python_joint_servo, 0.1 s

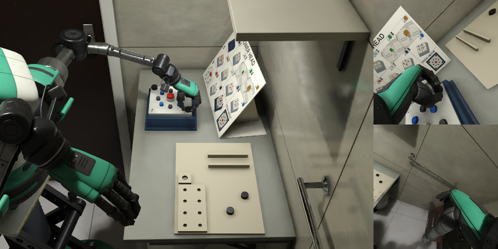R joints 129 50 -61 85 -95 115 -147, 439 -271 547, 0 0 -100, 100 0 0, 96, tips 15 -12 123, 21 106 124, 4 106 125, -13 107 122, -28 104 102. L joints 110 100 -112 104 73 -49 20, 448 521 91, -1 1 -100, -98 -17 1, 17, tips 16 -29 124, 23 -61 125, 5 -60 125, -10 -42 56, -22 -41 51. Torso joints 267. Base. Camera 665 -670 1154, -13 71 -69, 98 19 1
right.servo_j([2.252, 0.866, -1.072, 1.481, -1.658, 2.012, -2.558])
right.gripper.move(0.096)
right.move_thumb(0.015, -0.012, 0.123)
right.move_index(0.021, 0.106, 0.124)
right.move_middle(0.004, 0.106, 0.125)
right.move_ring(-0.013, 0.107, 0.122)
right.move_little(-0.028, 0.104, 0.102)
left.servo_j([1.927, 1.747, -1.958, 1.820, 1.269, -0.849, 0.353])
left.gripper.move(0.017)
left.move_thumb(0.016, -0.029, 0.124)
left.move_index(0.023, -0.061, 0.125)
left.move_middle(0.005, -0.060, 0.125)
left.move_ring(-0.010, -0.042, 0.056)
left.move_little(-0.022, -0.041, 0.051)
torso.move(0.267)
base.move(0.000, 0.000, 0.000)

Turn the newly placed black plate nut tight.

right.servo_j([2.252, 0.866, -1.072, 1.482, -1.657, 2.013, -2.557])
left.servo_j([1.925, 1.720, -1.957, 1.668, 1.708, -0.829, -0.326])
left.gripper.move(0.002)
left.move_thumb(0.014, -0.041, 0.121)
left.move_index(0.022, -0.055, 0.123)
left.move_middle(0.005, -0.054, 0.122)
left.move_ring(-0.011, -0.042, 0.056)
left.move_little(-0.021, -0.042, 0.051)
